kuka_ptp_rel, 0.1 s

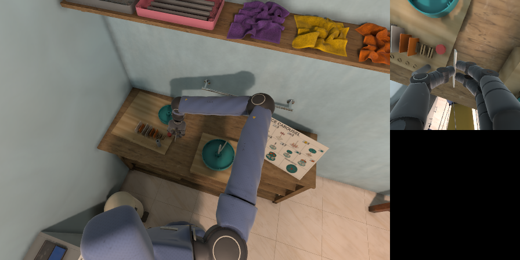R joints 98 30 -117 101 -59 3 -99, 770 -92 124, 3 13 -99, -18 -97 -13, 0, tips 0 -11 176, 15 10 178, -15 10 178. Torso joints 737. Base. Camera 108 -148 1371, 48 -5 -88, -12 -99 0

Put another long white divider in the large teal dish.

PTP_REL {A1 0.69, A2 3.08, A3 -0.23, A4 1.57, A5 0.75, A6 1.25, A7 -4.50}
